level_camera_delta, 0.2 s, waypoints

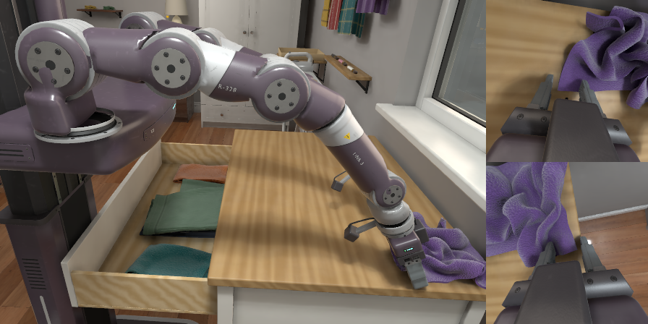R 373 498 539, 48 88 -1, -5 1 -100, 51. L 404 501 762, 51 85 -15, -19 -6 -98, 53. Base. Camera 680, 1 43 90, 100 -3 0

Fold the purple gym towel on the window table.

R504496500 L504498500499501495500 B500500500
